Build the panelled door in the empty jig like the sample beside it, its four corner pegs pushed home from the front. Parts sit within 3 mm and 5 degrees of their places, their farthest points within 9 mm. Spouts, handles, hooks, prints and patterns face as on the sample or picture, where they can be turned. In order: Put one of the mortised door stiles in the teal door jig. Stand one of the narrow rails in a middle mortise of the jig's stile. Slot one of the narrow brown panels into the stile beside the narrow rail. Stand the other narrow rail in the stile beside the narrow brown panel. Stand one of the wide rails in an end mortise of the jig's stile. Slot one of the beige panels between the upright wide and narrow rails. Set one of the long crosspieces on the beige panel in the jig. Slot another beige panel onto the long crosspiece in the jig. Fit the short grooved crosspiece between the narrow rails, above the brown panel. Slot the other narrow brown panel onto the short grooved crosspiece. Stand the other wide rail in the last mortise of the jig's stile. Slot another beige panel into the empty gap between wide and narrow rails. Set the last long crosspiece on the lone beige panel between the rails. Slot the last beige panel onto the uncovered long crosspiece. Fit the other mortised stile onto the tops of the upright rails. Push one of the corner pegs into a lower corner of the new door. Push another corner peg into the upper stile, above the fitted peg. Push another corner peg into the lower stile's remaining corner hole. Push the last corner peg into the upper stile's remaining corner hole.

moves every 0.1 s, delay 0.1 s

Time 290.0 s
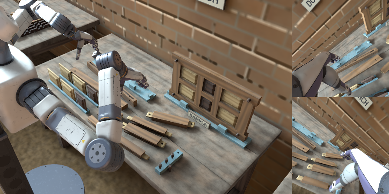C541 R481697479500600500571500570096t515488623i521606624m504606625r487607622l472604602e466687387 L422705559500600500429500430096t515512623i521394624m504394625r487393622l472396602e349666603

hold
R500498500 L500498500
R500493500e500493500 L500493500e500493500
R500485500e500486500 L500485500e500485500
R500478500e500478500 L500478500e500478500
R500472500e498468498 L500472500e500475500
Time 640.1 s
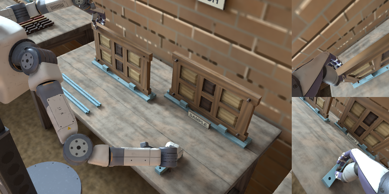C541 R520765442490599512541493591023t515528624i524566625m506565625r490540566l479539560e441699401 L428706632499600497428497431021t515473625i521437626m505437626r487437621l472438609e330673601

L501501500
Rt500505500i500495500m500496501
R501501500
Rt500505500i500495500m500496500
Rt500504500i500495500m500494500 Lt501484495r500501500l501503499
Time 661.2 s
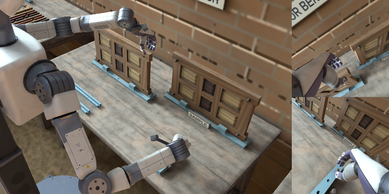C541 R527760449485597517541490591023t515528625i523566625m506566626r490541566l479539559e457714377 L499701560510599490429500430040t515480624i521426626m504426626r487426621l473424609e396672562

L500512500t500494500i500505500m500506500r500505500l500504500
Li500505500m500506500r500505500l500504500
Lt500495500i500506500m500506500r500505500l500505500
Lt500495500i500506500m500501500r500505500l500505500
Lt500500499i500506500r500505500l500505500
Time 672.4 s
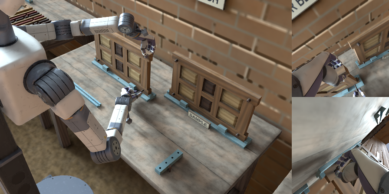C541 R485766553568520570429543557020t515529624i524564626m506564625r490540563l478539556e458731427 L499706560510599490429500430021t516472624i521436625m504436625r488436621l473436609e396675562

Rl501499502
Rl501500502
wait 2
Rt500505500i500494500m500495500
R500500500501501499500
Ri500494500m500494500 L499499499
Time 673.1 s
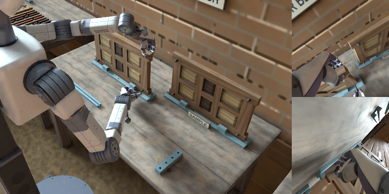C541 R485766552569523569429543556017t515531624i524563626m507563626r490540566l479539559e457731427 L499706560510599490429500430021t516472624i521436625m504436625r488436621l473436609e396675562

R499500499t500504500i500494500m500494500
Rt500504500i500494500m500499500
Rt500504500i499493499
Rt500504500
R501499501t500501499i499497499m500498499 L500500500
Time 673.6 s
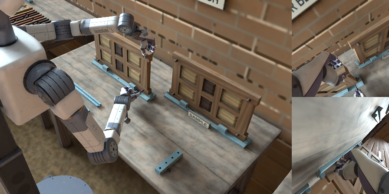C541 R484766552570522568430543557004t515537624i524553626m507558626r490540566l479539559e456732426 L499706560510599490429500430021t516472624i521436625m504436625r488436621l473436609e396675562

Rt501505498i499497498m499495498r500500499l500500499 L501500500
R503499502t501506497i499496498r500500497l500500497
R504499504t501506498m500495498 L501500500
R506499505m500496499r500500497l501500497
R508499506r500500497
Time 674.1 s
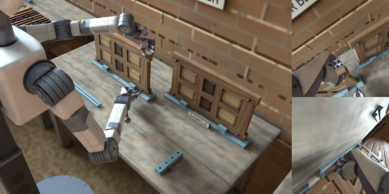C541 R485766552569522569430543557000t515539623i523550624m506556625r490540563l479539557e457731427 L499706560510599490429500430021t516472624i521436625m504436625r488436621l473436609e396675562

R509500507t500505499l500501498
R510499508r500501498 L501501501
R512498510
R511499509
Rr500501500
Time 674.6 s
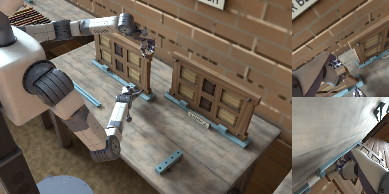C541 R486765554569522569430543557000t515539623i524550625m506556625r490541560l478540554e458731429 L499706560510599490429500430021t515472624i521436625m504436625r487436621l473436609e396675562

hold
hold
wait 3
L502501502
hold
L502501502
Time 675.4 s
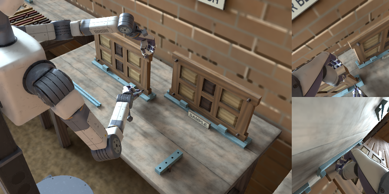C541 R487766555569522569430543557000t515539624i524550625m506556625r490541560l478540554e459730430 L499706560510599490429500430021t515472624i521436625m504436625r488436621l473436609e396675562

hold
hold
R507499507501500499500
R508499509
R511499511 L502502502
R514499512501501499500
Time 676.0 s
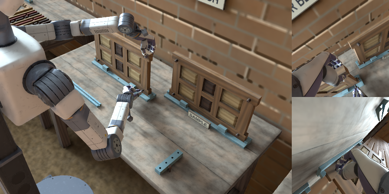C541 R487766555569522569430543557000t515539624i524550625m506556625r490541560l478540554e459730430 L499706560510599490429500430021t515472624i521436625m504436625r487436621l473436609e396675562

R516498513 Lt502485497i500506498m500506498l499501500
R516497514 L502502503
R516496513 L503503503
R516495512502501498500
R516495513
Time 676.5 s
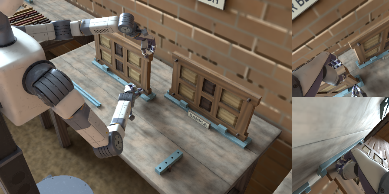C541 R490766557570522568430543557000t515540623i524551625m506557625r490541560l478540554e461729433 L499706560510599490429500430021t516472625i521436625m504436625r488436621l473436609e396675561

R515496512
R512496510501500500500
R508497507t500503499m500496498e502498504 L502502502
R504498505500500500500t500501500i500499500m500499500e499500502 L501501501
R501499502500500500500t500499500i500501500m500501500e498501500 L500501500
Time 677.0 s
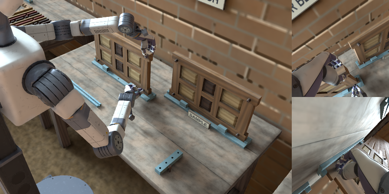C541 R490766557570521568430543558000t516540623i524551625m506557626r490541560l478540554e461729433 L499706560510599490429500430021t516472625i521436625m504436625r488436621l473436609e396675561

R498500500t500497500i500503500m500504500e499501498
R496501498t500495500i501506500m500506500e497501496 L500500500t501485496l501502500
R493500495t499490501i500513501m500507500r500500502l500500502e494503494
R492500492i499511500m500503500r500498503l500499504e493504492
R494500494t500496501i499506500r500498503e495503494
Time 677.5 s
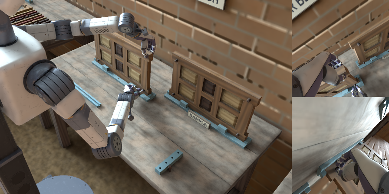C541 R488766556570521568430543558011t515535623i525558625m506563626r490541561l478540555e459730431 L499706560510599490429500430021t516473625i521436625m504436625r488436621l473437609e396675562

Rr500499503l501499503e498501497
hold
Ri500499500
Rt500499500r500501501
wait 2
L499499499
hold
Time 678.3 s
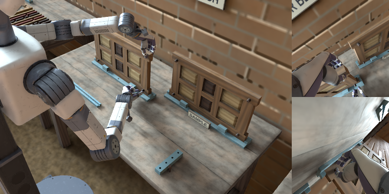C541 R487766555570521568430543558019t515530624i524563625m506564626r490540566l479539559e458731430 L499706560510599490429500430021t516473625i521436625m504436625r488436621l473437609e396675562

hold
hold
R496498497t500498500i500502500m500502500
R492496492500500501500
R488494485
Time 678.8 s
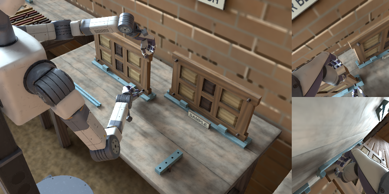C541 R486766554570521568430543558020t515529624i524564625m506564626r490540566l479539559e457731429 L499706560510599490429500430021t516473625i521436625m504436625r488436621l473437609e396675562

R487492478500502503500
R492492471500506507500e480505474
R501493465500509512500e480504472
R509495462501511514500
R513496461501513516500
